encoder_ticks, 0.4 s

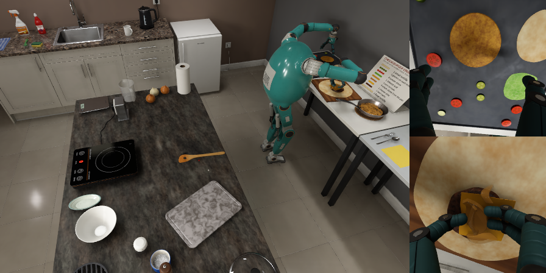R joints 81 45 -74 113 79 -91 -29, 386 -97 900, 4 -9 -100, -39 91 -10, 26, tips 0 -24 130, 12 17 130, -12 21 130. L joints 78 68 -64 67 -89 91 -61, 544 413 975, 0 0 -100, 22 -98 0, 126, tips 0 84 140, 12 -82 141, -12 -83 142. Torso joints 486. Base. Camera -1049 -1829 2151, 11 71 -69, 99 -16 0
2974,2561,1203,3332,2952,1016,1720,26,0,-24,130,12,17,130,-12,21,130,2940,2820,1320,2816,1039,3085,1355,126,0,84,140,12,-82,141,-12,-83,142,486,0,0,2048

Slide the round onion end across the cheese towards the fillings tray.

2984,2562,1211,3336,2965,1007,1717,11,0,-22,129,12,16,130,-12,19,130,2940,2819,1320,2815,1039,3084,1355,126,0,84,140,12,-83,141,-12,-83,141,486,0,0,2048
